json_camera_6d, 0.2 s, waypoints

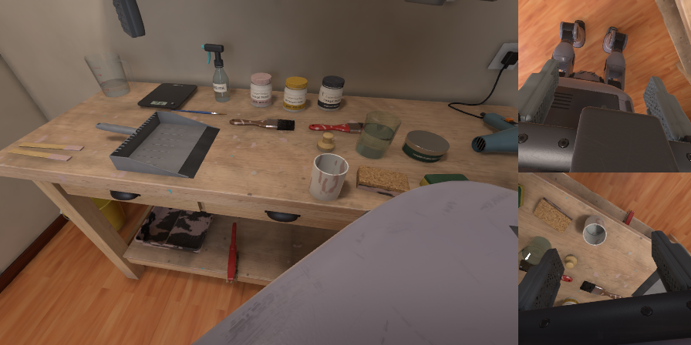R 177 -164 193, -3 73 68, -85 35 -41, 94. L -137 -93 138, 0 73 68, 81 -40 43, 94. Camera 400, 0 -73 -68
{"right": {"position": [0.177, -0.164, 0.193], "rotation": [0.534, 0.585, -0.611, -0.845, 0.348, -0.406], "gripper": 0.094}, "left": {"position": [-0.137, -0.093, 0.138], "rotation": [-0.585, -0.551, 0.595, 0.811, -0.399, 0.429], "gripper": 0.094}}

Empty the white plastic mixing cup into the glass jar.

{"right": {"position": [0.189, -0.167, 0.203], "rotation": [0.434, 0.635, -0.639, -0.898, 0.244, -0.367], "gripper": 0.094}, "left": {"position": [-0.137, -0.094, 0.138], "rotation": [-0.586, -0.551, 0.595, 0.811, -0.399, 0.429], "gripper": 0.094}}
